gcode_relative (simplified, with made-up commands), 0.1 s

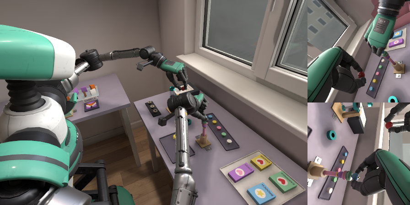R 619 -41 156, 61 -21 -77, 33 94 0, 7, tips 15 31 125, 16 62 126, 7 44 67, -10 42 58, -22 41 53. L 598 101 229, 29 -26 -92, -52 77 -38, 5, tips 15 -32 124, 16 -59 126, 7 -45 63, -10 -43 56, -22 -42 51. Base. Camera 289 -452 603, 24 78 -57, 93 -36 -11

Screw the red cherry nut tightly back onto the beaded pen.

T1 G91 G1 X-12.8 Y2.1 Z2.1 A-0.5 B-1.0 C0.0 S10.5
T1 M100 (thumb) 0.0 -1.4 0.0
T1 M100 (index) 0.2 2.0 0.1
T2 G91 G1 X3.1 Y-18.7 Z-0.5 A4.3 B0.9 C-2.0 S0.0
